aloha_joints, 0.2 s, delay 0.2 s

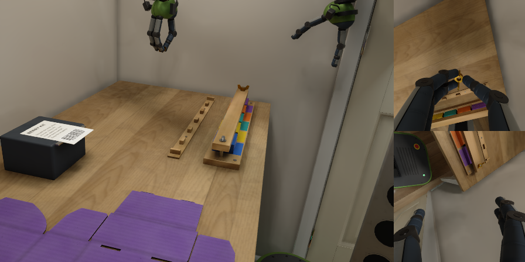R joints 2 -42 136 -1 -110 -2, 231 -226 220, 41 0 -91, 91 0 41, 126, tips 0 -75 146, 12 74 147, -12 74 147. L joints -13 34 50 38 -79 93, 637 25 177, 0 4 -100, -7 -100 -4, 6, tips 0 14 145, 12 -10 147, -12 -9 147. Torso joints 830. Base. Camera -105 880 373, 52 -76 -39, -80 -59 9
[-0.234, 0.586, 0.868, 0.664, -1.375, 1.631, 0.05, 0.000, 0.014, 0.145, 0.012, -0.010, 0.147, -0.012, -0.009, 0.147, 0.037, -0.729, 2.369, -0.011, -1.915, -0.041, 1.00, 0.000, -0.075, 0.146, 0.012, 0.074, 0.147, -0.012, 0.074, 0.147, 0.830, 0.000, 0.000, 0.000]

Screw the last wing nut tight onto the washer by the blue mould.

[-0.185, 0.317, 1.298, 0.630, -1.693, 1.379, 0.00, 0.000, 0.008, 0.142, 0.012, -0.005, 0.145, -0.012, -0.006, 0.146, 0.035, -0.732, 2.372, -0.010, -1.914, -0.038, 1.00, 0.000, -0.075, 0.146, 0.012, 0.074, 0.147, -0.012, 0.074, 0.147, 0.830, 0.000, 0.000, 0.000]
